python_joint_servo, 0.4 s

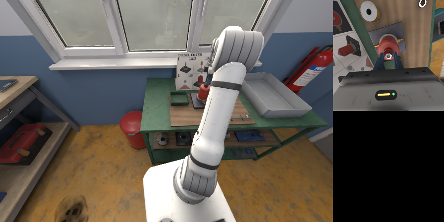R joints 30 28 84 0 68 82, 559 -293 196, 0 -1 -100, -92 38 0, 26. Torso joints 432. Camera -1 132 640, 63 -16 -76, -24 -97 0
arm.servo_j([0.530, 0.483, 1.460, -0.005, 1.195, 1.434])
arm.gripper.move(0.026)
torso.move(0.432)

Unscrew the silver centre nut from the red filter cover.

arm.servo_j([0.530, 0.480, 1.466, -0.005, 1.188, 2.432])
